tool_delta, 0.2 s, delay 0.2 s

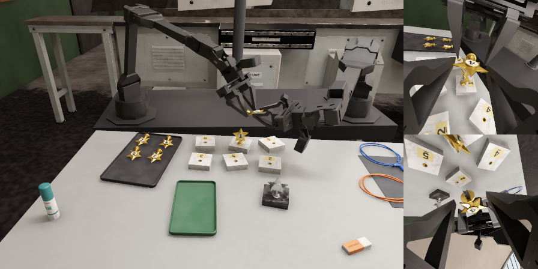R 146 376 825, 52 77 -37, 58 -1 81, 48. L 174 377 804, -80 24 55, 57 0 82, 48. Camera 526, 0 49 87, 100 0 0

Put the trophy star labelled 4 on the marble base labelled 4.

R511486453502501502504 L488515502491472485490
